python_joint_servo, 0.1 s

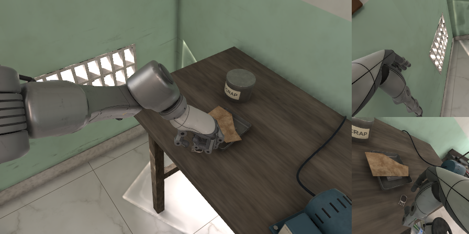R joints 54 98 -94 84 63 -54 108, 458 -843 25, 0 0 -100, 2 -100 0, 26, tips 15 21 122, 17 80 123, 7 47 80, -11 44 71. L joints 39 -6 -39 109 -8 -115 47, 570 -54 79, 0 0 -100, -100 0 0, 104, tips 9 10 133, 25 -112 135, 6 -113 135, -11 -113 131. Torso joints 586. Camera -2 -846 600, 69 9 -72, 16 -99 2
right.servo_j([0.951, 1.714, -1.636, 1.470, 1.105, -0.950, 1.890])
right.gripper.move(0.026)
right.move_thumb(0.015, 0.021, 0.122)
right.move_index(0.017, 0.080, 0.123)
right.move_middle(0.007, 0.047, 0.080)
right.move_ring(-0.011, 0.044, 0.071)
left.servo_j([0.687, -0.107, -0.674, 1.896, -0.134, -2.013, 0.815])
left.gripper.move(0.104)
left.move_thumb(0.009, 0.010, 0.133)
left.move_index(0.025, -0.112, 0.135)
left.move_middle(0.006, -0.113, 0.135)
left.move_ring(-0.011, -0.113, 0.131)
torso.move(0.586)

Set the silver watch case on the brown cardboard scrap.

right.servo_j([0.932, 1.678, -1.638, 1.437, 1.097, -0.935, 1.909])
right.gripper.move(0.025)
right.move_thumb(0.014, 0.022, 0.123)
right.move_middle(0.007, 0.047, 0.079)
left.servo_j([0.687, -0.107, -0.675, 1.897, -0.134, -2.013, 0.815])
